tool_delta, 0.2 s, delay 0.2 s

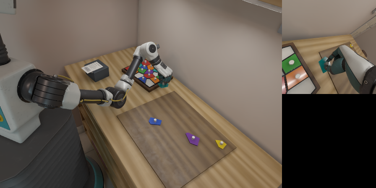R 164 688 852, 0 100 -1, 93 -1 -37, 3, tips 15 33 125, 16 57 126, 7 44 68, -10 41 61, -21 41 55. Base. Camera 772, 3 68 73, 100 -4 0

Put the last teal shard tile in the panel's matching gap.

R545390500501500484497t501505499i501495498m500500500r500500500l500500500 B500500500
